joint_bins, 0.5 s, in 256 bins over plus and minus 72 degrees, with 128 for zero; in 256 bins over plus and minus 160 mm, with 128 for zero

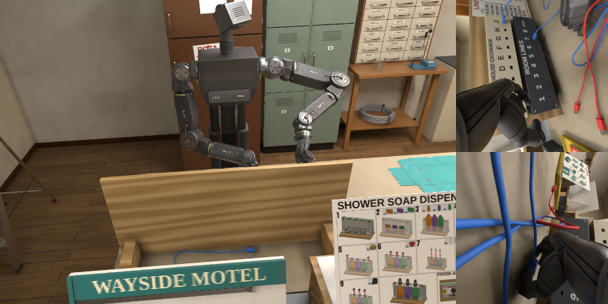R joints 17 1 -68 79 -36 -54 10, 451 94 3, 63 -36 -68, 50 87 0, 16, tips 14 19 91, 14 59 92, 5 37 62, -8 33 55, -18 32 50. L joints 23 77 -53 130 5 -47 15, 471 302 188, 56 47 -68, -64 77 0, 16, tips 14 -19 91, 14 -60 91, 5 -37 63, -8 -34 55, -18 -33 50. Torso joints 817. Base. Camera 1600 -89 1019, -84 4 -54, 7 100 -4

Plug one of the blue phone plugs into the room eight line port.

128 128 128 128 128 128 128 20 129 132 128 129 120 128 128 128 128 128 128 128 128 128 128 128 128 128 128 128 128 128 52 128 128 128 128 128 128 128 128 128 128 128 128 128 128 128 128 128 128 128
